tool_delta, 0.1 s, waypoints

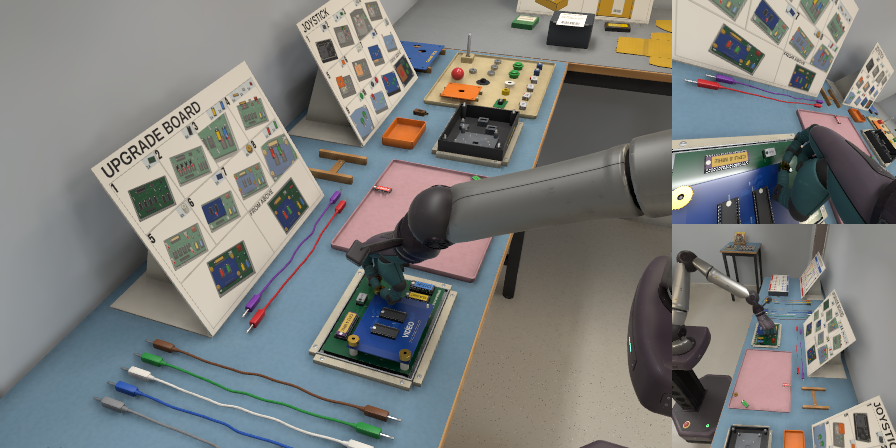R 53 664 757, 1 100 0, -45 1 90, 3, tips 17 34 106, 18 58 108, 6 45 62, -10 43 56, -22 42 50. Base. Camera 693, -2 57 82, 100 3 0

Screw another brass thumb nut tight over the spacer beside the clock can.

R501499499499500555501t500498500i500502500m500500501r500500500l500500500 B500500500
